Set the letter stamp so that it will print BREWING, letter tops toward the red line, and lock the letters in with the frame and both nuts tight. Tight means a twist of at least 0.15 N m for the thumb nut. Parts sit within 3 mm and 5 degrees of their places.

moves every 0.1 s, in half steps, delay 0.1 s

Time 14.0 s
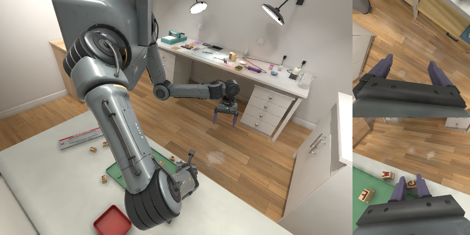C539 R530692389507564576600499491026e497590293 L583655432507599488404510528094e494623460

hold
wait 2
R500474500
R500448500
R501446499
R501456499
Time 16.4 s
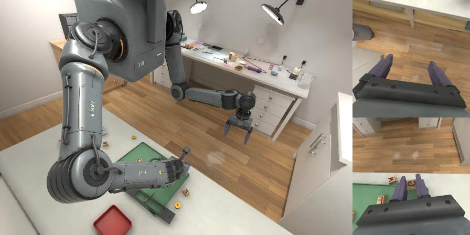C539 R527680382535565568589499454025e458584301 L592655403501599486422510562094e521623462

B507524442
B506521452
R500500500 B504516463
B503510475
B501505488
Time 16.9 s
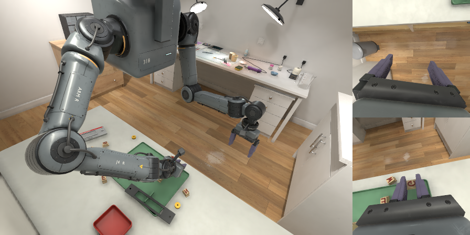C539 R525680379548564559578499437025e440584314 L593655386499599486436510576094e535623458

B499503493
B497506486
B496511472
B494517459
B493521448
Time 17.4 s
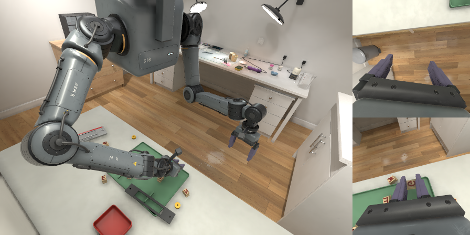C539 R522680379552565556573499432025e433584319 L590655381498599486441510580094e537623457

B492525440
B491528433
B490530428
B490531426
B490530427
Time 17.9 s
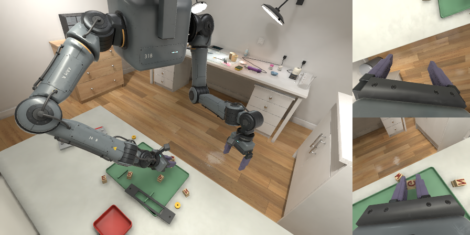C539 R511680383564565542555500417025e411584346 L578655369494599487462510592094e545623455

B491528430
B492526436
B492523444
B493519454
B495514465
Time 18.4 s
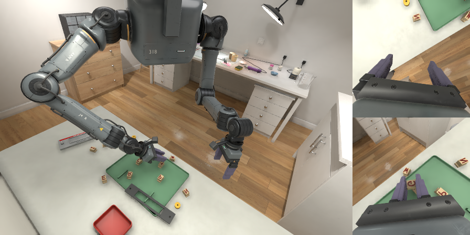C539 R501680389572564524532499405025e395584379 L562655359491599489487510599094e552623451

B497509477
B498504490
B497502493
B494504484
B489508469
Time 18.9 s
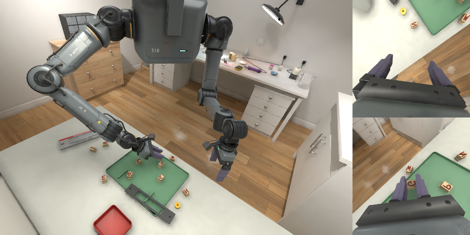C539 R499680392574564518524499403025e391584391 L557655356491599490495510599094e554623449

B484512456
B480515446
B477517438
B475519431
B474520428
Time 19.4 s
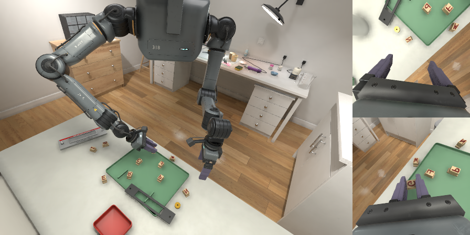C539 R489680403576565505507499400025e383584420 L540655358489599492512510599094e553623449

B473520427
B474520428
B475519432
B478517440
B481514449
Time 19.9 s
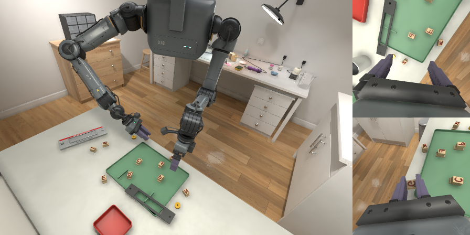C539 R477680424575565484479500402025e381584469 L514655366487599495539510592094e552623451

B485511459
B490507470
B494504483
hold
hold
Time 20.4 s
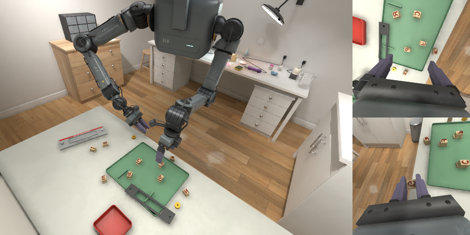C539 R474680435572564473466499406025e385584494 L502655373486599497552510585094e552623451

hold
hold
hold
hold
hold
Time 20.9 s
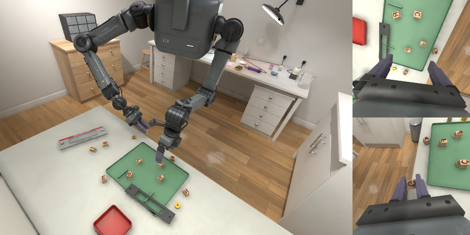C539 R474680435572564474466499406025e384584494 L502655373486599497551510585094e552623451

R473500494500516500500
R443500486501536499500
R417500481503550497500
R405500476503558497500
R398500475503562497500
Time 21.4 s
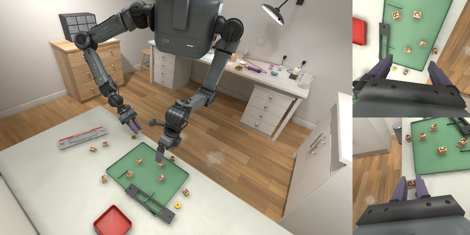C539 R460680432562564455440502420025e382583503 L502655373486599497551510585094e552623451

R395500475501562499500
R393500478501564499500
R393500478501564499500
R391500480500564497500
R391500480500564497500
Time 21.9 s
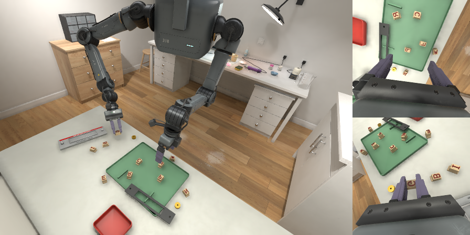C539 R431680425528564429405505468025e379581516 L502655373486599497551510585094e552623451

R392500483500564497500e502502507
R392500483500564497500
R393500484500564497500
R393500487500564497500
R393500487498564496500
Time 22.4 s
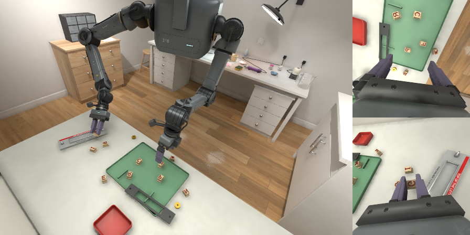C539 R401680421484564425404509528025e380582519 L502655373486599497551510585094e552623451

R393500487498564496500
R396500490500564497500
R400502491499560499500
R426506492499546499500
R453508495500530500500
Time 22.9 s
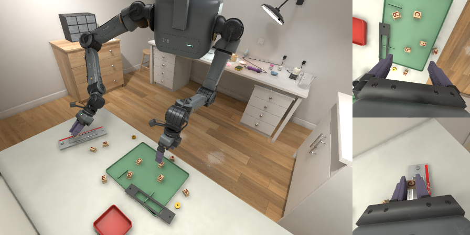C539 R372680418447564444436513575025e382586515 L502655373486599497551510585094e552623451

R477506498500514500500
hold
hold
hold
hold
hold
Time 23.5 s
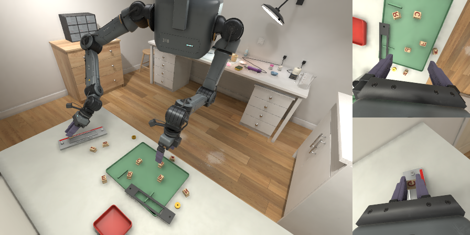C539 R368681418442564449443513581025e384588513 L502655373486599497551510585094e552623451

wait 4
R500500497
hold
hold
hold
R499508501501502501500
R499518501503502500500
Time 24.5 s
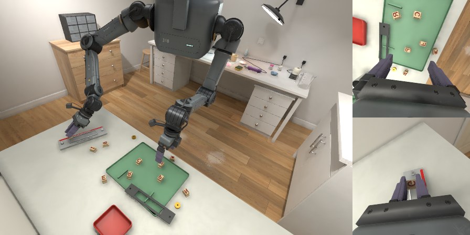C539 R368682417442564450443512582025e384589513 L502655373486599497551510585094e552623451

R500522500
R499520499
R500516500
R500512500
R499508501
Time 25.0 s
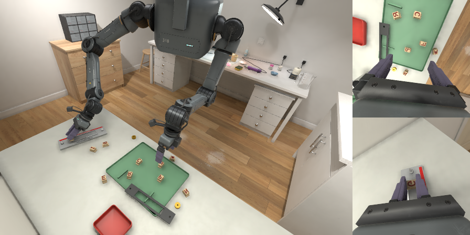C539 R368686417442565451444512582025e386591511 L503655373486599497551510585094e552623451

R500506500
R499504501
R499502501503500503500
R499504501513500509500
R500506497522500515500
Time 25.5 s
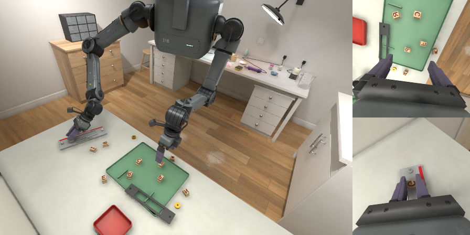C539 R368688417441565452443509582025e386592511 L503655373486599497551510585094e552623451

R498504496516500512500
R496500496
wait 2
R497500500
R499500501
hold
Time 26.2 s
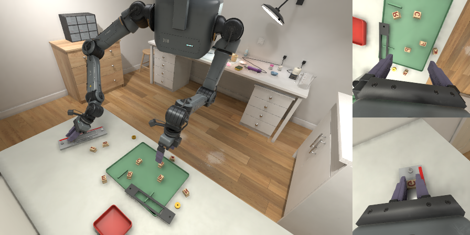C539 R368688417437565458443498582025e388593507 L503655373486599497551510585094e552623451

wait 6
R499500501
hold
hold
R499500501500500500514
R499500501501500501511
hold
hold
R501490499
